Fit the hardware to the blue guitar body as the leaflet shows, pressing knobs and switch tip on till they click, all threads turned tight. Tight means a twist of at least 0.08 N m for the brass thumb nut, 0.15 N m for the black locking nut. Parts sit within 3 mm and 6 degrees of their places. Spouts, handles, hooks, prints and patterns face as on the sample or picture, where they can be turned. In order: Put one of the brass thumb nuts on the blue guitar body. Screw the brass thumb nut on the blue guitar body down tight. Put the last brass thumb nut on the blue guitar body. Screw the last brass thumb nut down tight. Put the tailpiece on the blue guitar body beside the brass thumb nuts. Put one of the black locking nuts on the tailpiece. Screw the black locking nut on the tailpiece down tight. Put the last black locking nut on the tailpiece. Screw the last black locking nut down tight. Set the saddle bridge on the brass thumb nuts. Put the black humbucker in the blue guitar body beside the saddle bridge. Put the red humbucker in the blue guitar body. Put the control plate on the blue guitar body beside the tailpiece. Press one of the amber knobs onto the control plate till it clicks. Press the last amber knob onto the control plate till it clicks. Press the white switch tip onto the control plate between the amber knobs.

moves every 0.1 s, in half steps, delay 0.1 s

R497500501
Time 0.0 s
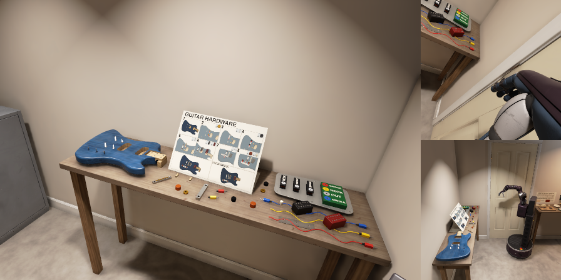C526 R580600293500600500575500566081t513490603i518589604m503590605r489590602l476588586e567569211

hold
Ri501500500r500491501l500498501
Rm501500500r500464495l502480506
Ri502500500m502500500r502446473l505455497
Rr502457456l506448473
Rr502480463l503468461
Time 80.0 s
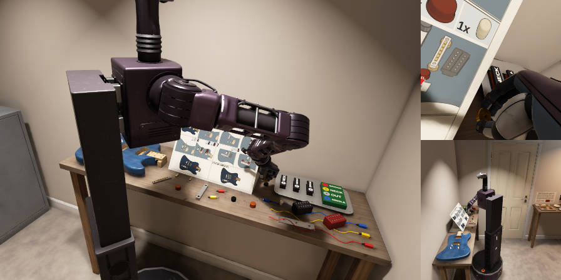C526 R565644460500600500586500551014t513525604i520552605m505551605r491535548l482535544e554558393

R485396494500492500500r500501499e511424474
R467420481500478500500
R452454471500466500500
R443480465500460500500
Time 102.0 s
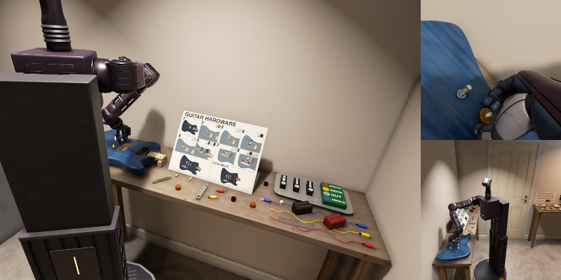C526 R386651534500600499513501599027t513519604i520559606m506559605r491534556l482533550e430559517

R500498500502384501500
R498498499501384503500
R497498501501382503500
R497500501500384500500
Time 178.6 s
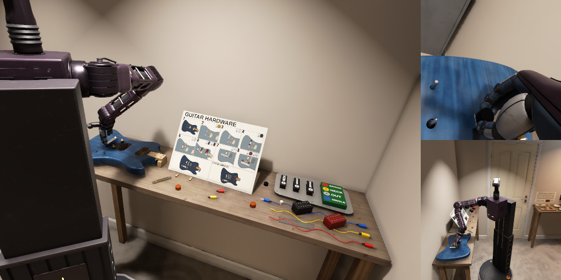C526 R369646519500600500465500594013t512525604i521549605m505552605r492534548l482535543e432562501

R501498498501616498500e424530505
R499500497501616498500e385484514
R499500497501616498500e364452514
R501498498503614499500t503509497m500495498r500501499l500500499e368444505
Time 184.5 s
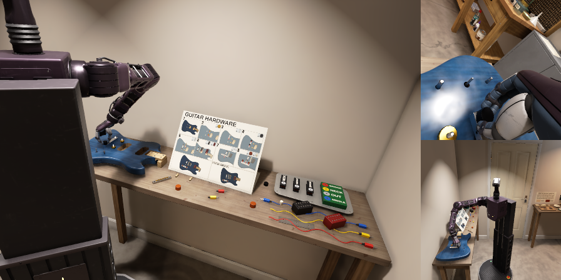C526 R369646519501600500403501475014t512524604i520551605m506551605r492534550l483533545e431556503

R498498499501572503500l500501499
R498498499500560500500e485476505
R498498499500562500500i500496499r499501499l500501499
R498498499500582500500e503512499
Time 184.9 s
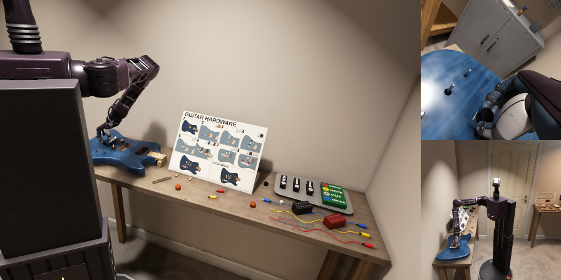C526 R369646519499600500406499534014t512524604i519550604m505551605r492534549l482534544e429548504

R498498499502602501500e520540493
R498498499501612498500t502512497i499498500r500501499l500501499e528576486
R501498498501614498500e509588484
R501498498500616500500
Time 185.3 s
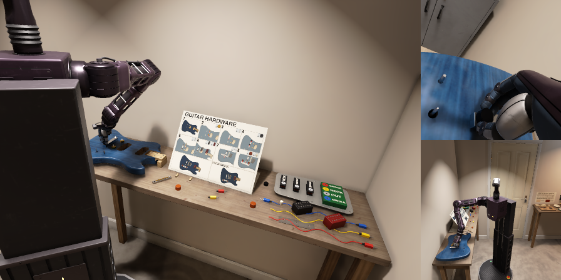C526 R369646519499600500439499580014t512523604i520550605m505550605r491535548l482535543e432555503

R499500497500616500500i499496498r500501499e444550498
R497500497500614500500e409510509
R497500497500616500500e369464516
R498500499503616499500e361444511
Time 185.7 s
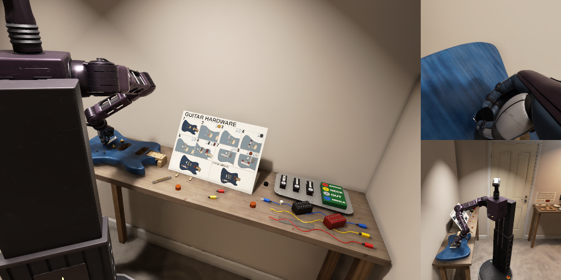C526 R370646519500600499523501597014t513525604i520551605m505551606r492536547l482535542e417563503

R498498499503608499500t501506498i500496499m500494497e381452499
R498498499503570499500t500502500i500499500m500498500
Rt500499500i500501500m500501500
R498498499t500497500i500504500m500503500
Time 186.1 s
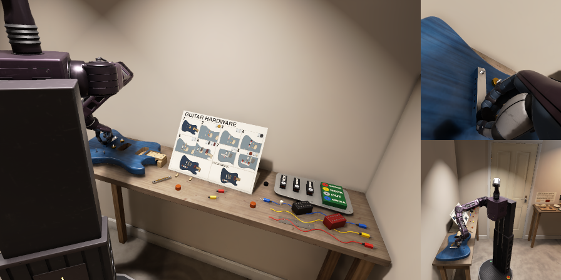C526 R370646519500600501574499568015t512524604i520552605m505552606r492536547l482535542e401557503

Rt501495500i500506500m500507500
R496498498500500500500t501494500i500507500m500508500r500499501l500499501
Rt500497500r500498505l500498504
R498500499r500499504l501497504
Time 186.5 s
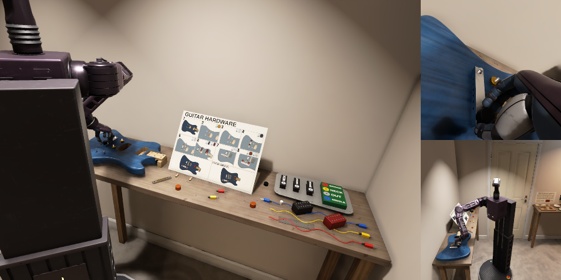C526 R370646519500600501574499568025t513520604i520557605m505558606r492536547l482535543e401557503

R501500498500490500500r500499506l501499505
R501500498500452500500e511480505
R499498497500412500500r500500504
R499498497500390500500r500500502l500500502e559482510
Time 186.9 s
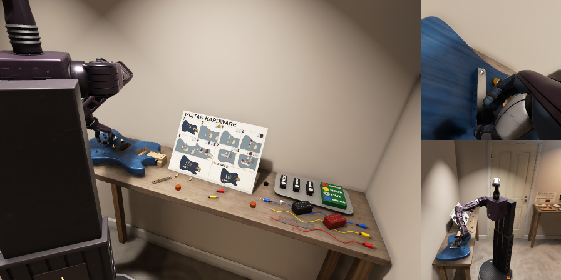C526 R370646519500600500566500576029t513518604i520560605m505561606r492534553l482533548e402556504

R500500496500384500500e603508507
R499500497500386500500e627530497
R499498497500384500500e638530487
R501498498500384500500e624524479
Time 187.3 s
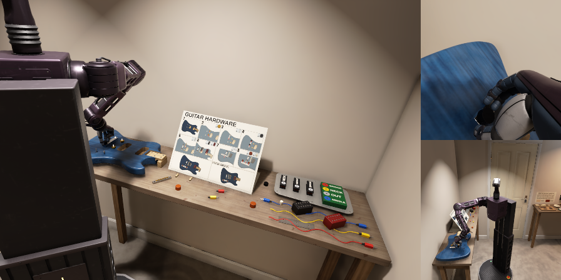C526 R369647519501600500487500599029t513518604i520560605m505561606r492534555l482533550e425557504

R501498498500382500500e606514475
R498498499500384500500e571498482
R497498501501384503500
R496500500500388504500
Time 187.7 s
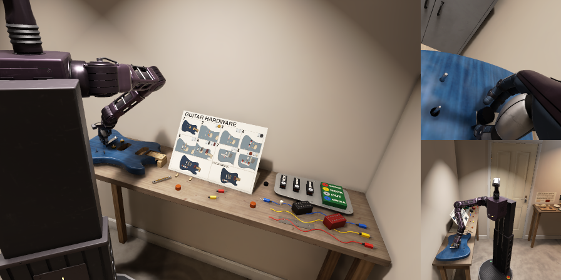C526 R370646518502600500426501567029t513518604i520560605m505561606r492534555l482533550e438559501

R494496504501390503500e425438523
R495494502500390500500
R501496498499386497500e444502509
R502498496499384497500e467544501
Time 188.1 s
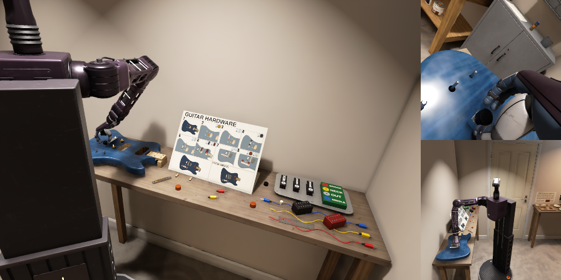C526 R369646519499600502400499498029t513518604i520560605m505561606r492534555l482533550e427549504

R505502498499386497500e469564496
R505502498500386496500e453568493
R502500496499392497500
R500498496499428497500
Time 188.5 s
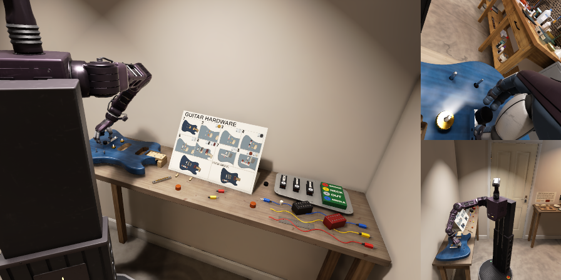C526 R369646519499600501431500428029t513518604i520560605m505561606r492534555l482533550e420559504

R498498495500468500500
hold
Rt500504500i500497500m500494499
hold
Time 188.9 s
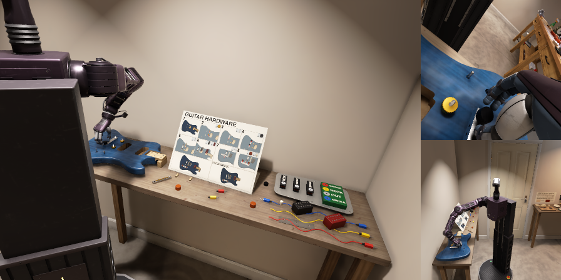C526 R370646519500600500457500410029t513518604i520560605m505561606r492534555l482533550e413562503

Ri500496501
Rt500503500i500497500m500496500
Rt500503500i500496500m500496500
Rt500503501i500494500m500496501
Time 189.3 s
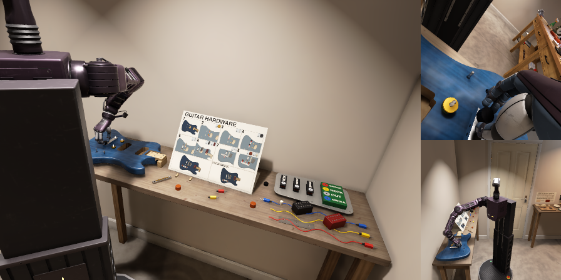C526 R369646519500600500457500410019t513523604i520555605m505554605r492534555l482533550e413562503

Rt500504500m500496500
Rt500501500i500499500m501500500
Rt500505499i499498499m500498499
Rt501510497i499496498m500496498r500500498l500500498
Rt501512496i499494498m500494497
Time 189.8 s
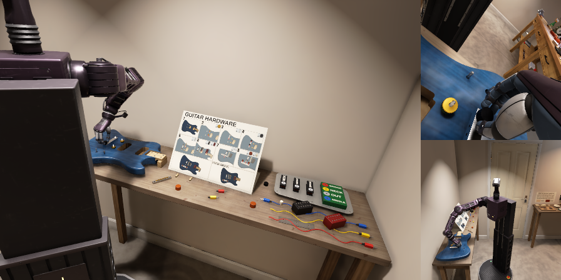C526 R370646519500600500457500410014t513525604i520553605m505552605r492534554l482533549e413562503

Rr500500497l501500498
Rt501512496i499493498m500493497l501500498
R499498497t501512497r500500498
Rm499494498r500500498l500500498
hold
R499498497500522500500r500500498l500500498
R499500497500564500500
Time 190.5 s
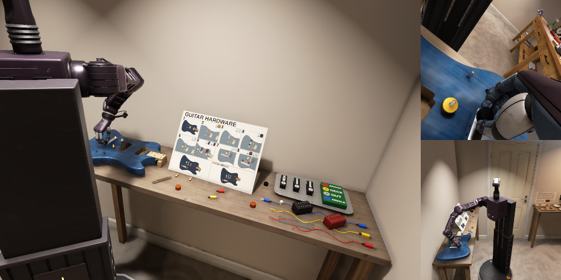C526 R369646519500600500453500412013t513525604i520552605m505551605r492533550l482533545e414562504

R499500497500600500500r500500498l500501498
R499498497502614501500e593480496
R499498497502616501500
R496498498501614503500r500501499l500501499
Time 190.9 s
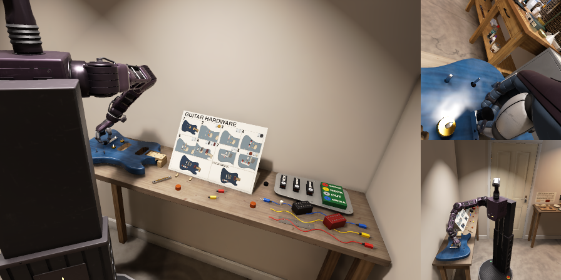C526 R370646519501600501411501455013t512526604i520552605m505551605r492533549l482534544e426559503

R496498498499606502500
R496498498499588502500
R496498498499572502500e482468506
R496498498502568501500t503513496r499501499e490486502
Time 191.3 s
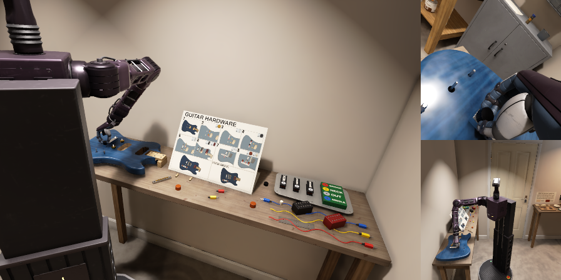C526 R369646519499600500403499525013t511525605i520551605m505550605r492534548l482535543e430549504

R498498499502582501500e500502500
R496498498503600499500e510534496
R496498500500610500500e524566489
R498500499498614499500e518588484
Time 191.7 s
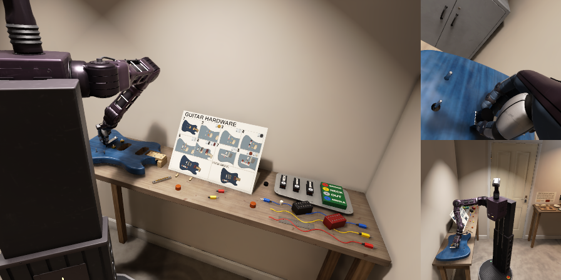C526 R369646519499600501430499571013t511525605i520551605m505550605r491535547l482535543e430551503

R498500499500614500500
R498500499501616498500t504513496i499496499r500501500e447556497
R496500498500616500500e414520507
R496500498500616500500e381474515
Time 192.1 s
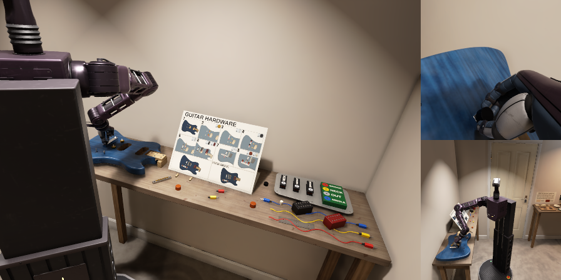C526 R370647519500600500510500600013t512525604i520552605m505550605r491536547l482535543e424565502

R496500498500616500500e363448511
R497498501501612498500t502510497m500496498e369450501
R496498500503578499500t501504499i500498499m500498499
Rt500499500i500501500m500501500e465490496
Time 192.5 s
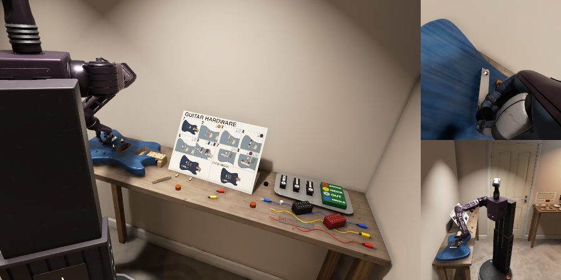C526 R370646519500600501571499570014t512525604i520552605m505551605r491536547l482535543e402558503

R498498499500508500500t500497500i500503500m500503500
Rt500496500i500505500m500505500
Rt501494500i500507500m500508500r500499503l500498502
R496500498l500498505
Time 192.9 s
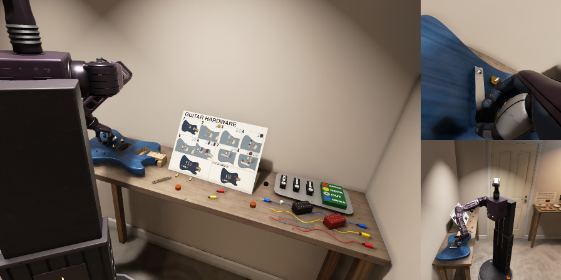C526 R370646519500600501574499567024t512521604i520557605m505556605r491536548l482534543e401557503

Rt500498500r500498504
R499500497500496500500r500499504l500500502
R498500499500460500500r500499504l501500501
R500500500500418500500r500500504l501500501
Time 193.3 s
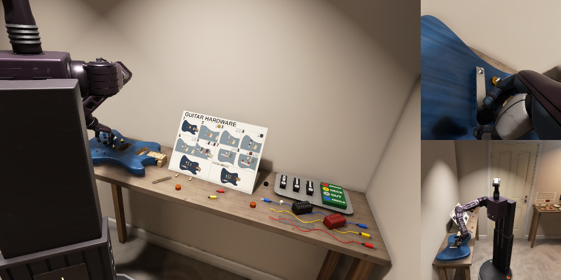C526 R369647519500600500572499569029t512518604i520560605m505560605r492534552l482533547e401557503

R499498497500392500500r500500502e554480510
R500498496500386500500r500500501l500500501e590498508
R500498496500384500500l500500502e622522500
R501500498500384500500e632526491
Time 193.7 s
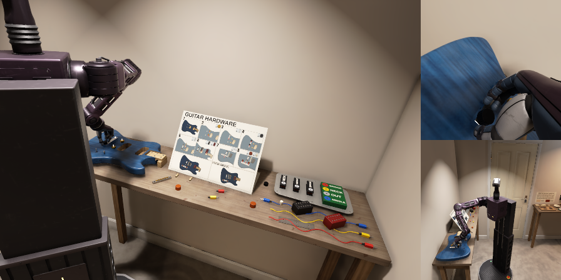C526 R369647519500600500509500600029t512518604i520560605m505560605r492534555l482533549e411554505

R500498500500386500500
R498498499500384500500
R496498498500382500500m501500500
R498500499500384500500
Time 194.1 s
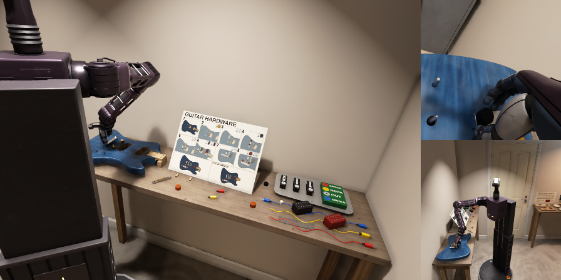C526 R369646519501600500437500577029t512518604i520560605m505560605r492534555l482533550e430555503

R500498500499384502500
R500498500499386502500
R500498500500384500500e467498506
R497498497500384500500e468522504
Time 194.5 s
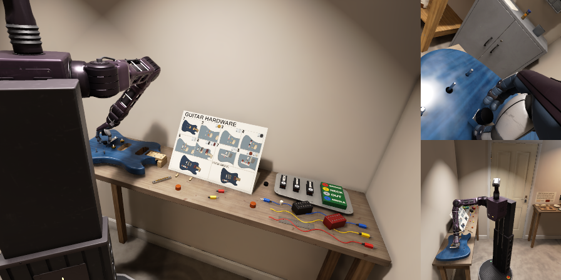C526 R369646519499600501400499500029t512518604i520560605m506560605r492534555l482533550e429550504

R498498495499384497500e472548499
R500500494499386497500e467566497
R505500498499384497500
R503500497499390497500
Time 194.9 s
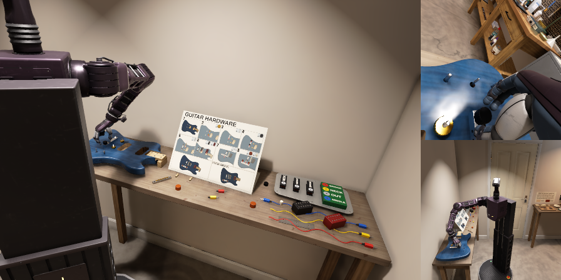C526 R369647519500600501429500429029t512518604i520560605m506560605r492534555l482533550e422560504

R499498497499424497500
hold
R500498496500492500500
Rt500505500i500495500m500495500
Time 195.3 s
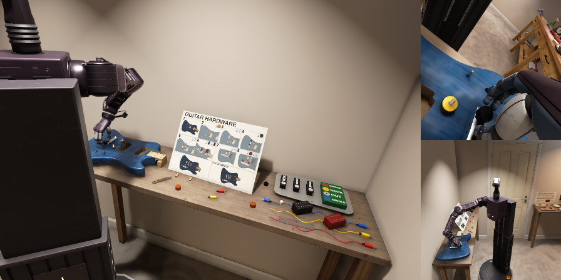C526 R369646519500600500457500410029t512518604i520560605m506560605r492534555l482533550e413563503

R500498496500500500500
Rt500505500i500495500m500495500
Rt500504500i500494500m500495500
Rt500504500i500495500m500495500
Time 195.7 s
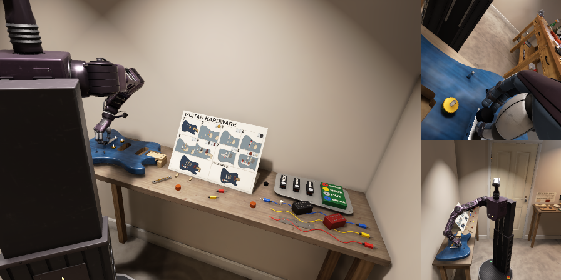C526 R369646519500600500457500410019t513523604i520555605m506555605r492534555l482533550e413563503

Rt500504500i500494500m500495500
Rt500503499i500498499m499499499
Rt501508497i499497498m499497498r500500499l500500499
Rt501512496i499495498m499495497r500500497l501500498
hold
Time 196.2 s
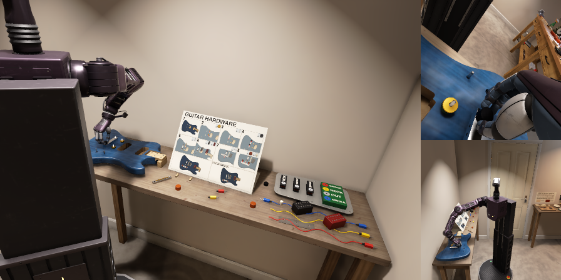C526 R370646519500600500457500410015t513525604i520552605m505553605r492534555l482533550e413563503

R499498497500506500500i499494498l501500498
R499498497500540500500r500500498l501500498
R499500497502580501500r500500498
R499498497502608501500r500500498l500500498
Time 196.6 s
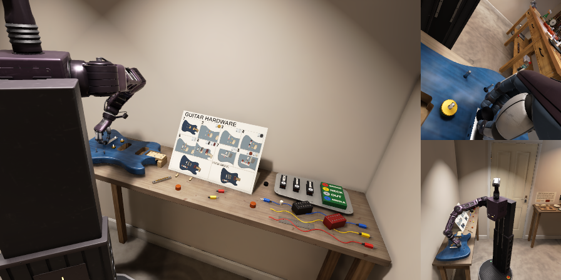C526 R369647519500600500443500418013t512526604i520552605m505551604r492533552l483533547e415562503

R499498497500614500500
R496498498499616502500r500500498l500500498
R496498498499614502500
R496498498501598503500
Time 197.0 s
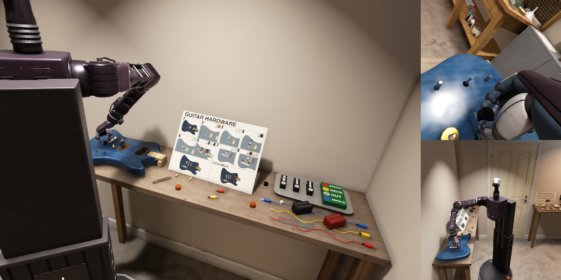C526 R370647519500600500402500481013t511526604i520551605m505551604r492533550l482533545e430557503

R496498498502578501500
R496498500502566501500t503511497r500501499l500501499e485474505
R496498500500566500500e490492502
R497498501500582500500e510514498
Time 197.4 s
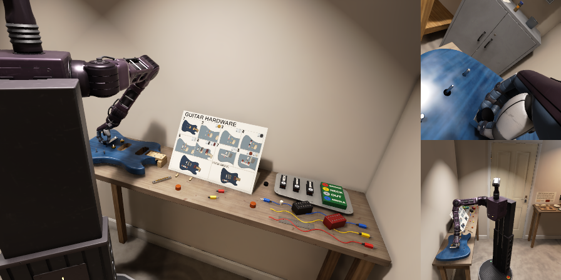C526 R369647519499600500408499539013t511525604i520551605m505551604r492534548l482534544e430549504

R496498500502600501500e523542492
R496498500503612499500t503512497r499501499l500501499e526578485
R498498499501616498500e511588483
R500498500498616499500e476572490
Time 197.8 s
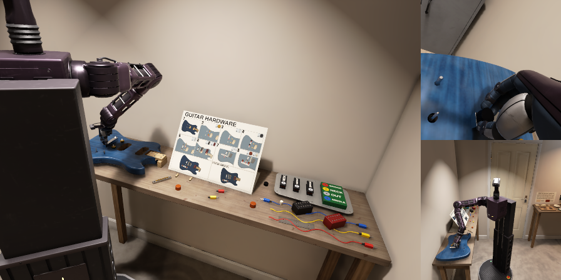C526 R369647519500600501448499585013t511525604i520551605m505551604r492535548l482534543e433556502

R498498499500616500500e442548499
R496500498500614500500r500501499e407508510
R496500498501616498500e369466516
R497498501501618498500e358442512
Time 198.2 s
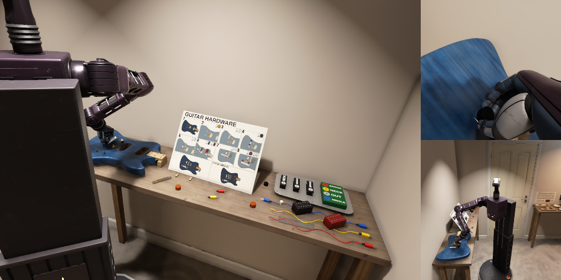C526 R370647518499600499532501595013t512526604i520552605m505552605r491535547l482535543e417564503

R499498502503608499500t502507498i499495499m500497499e378450500
R498498499503570499500t501502500i500499500m500499500
R500498500t500499500i500501500m500501500
R500498500500506500500t500497500i500503500m500503500
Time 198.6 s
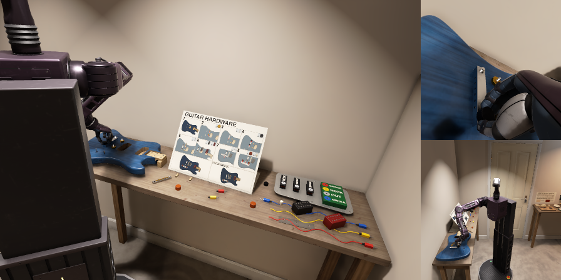C526 R370647519500600501574499568015t512525604i521552605m505553605r491536547l482535543e401558503

Rt500495500i500506500m500506500r500500501
Rt501494500i500507500m500507500r500500503l500499503
Rr500497504
Rt501498500m501502500r500499505l500499505
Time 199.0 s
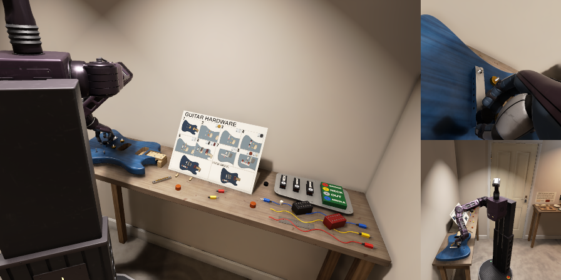C526 R370647519500600500574500567026t512520604i521559605m505559605r491535549l482534544e401558503

Ri499501500r500499503
hold
Rr500500502
Rl501500501
hold
Rr500500502l500500501
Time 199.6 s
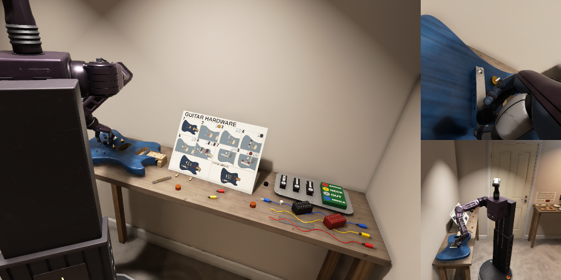C526 R370647519500600500574500567029t512519604i520560605m506560605r492534555l482533549e401558503

Rl500500501
hold
R498500499500474500500e506490502
R498500499500432500500
R499498497498402499500
R500498496498390499500e577494509
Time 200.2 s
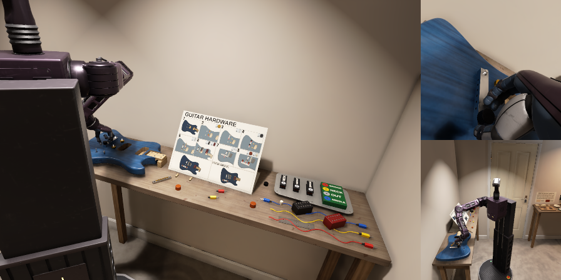C526 R369647519500600500560500580029t512519604i520560605m506560605r492534555l482533550e403556504

R500498496500388500500e610518503
R501500498500388500500e631534493
R501500498500388500500e629532483
R501498498499388502500e617526476
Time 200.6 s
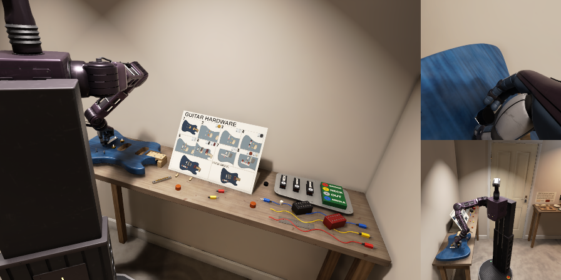C526 R369647519501600499480501598029t512519604i520560605m506560605r492534555l482533550e427559503

R499498497501388503500e590512477
R498498499501388503500e553488488
R496500498501390503500
R496498500499390502500
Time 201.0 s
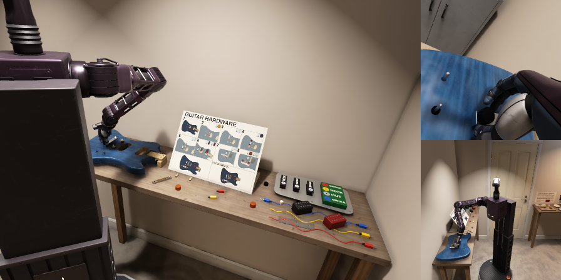C526 R369647518501600500418501557029t512519604i520560605m506560605r492534555l482533550e437557501

R496496505499398502500
R498494504500410500500e435466516
R500498500500420500500e458496506
R502500494499416497500e473522502
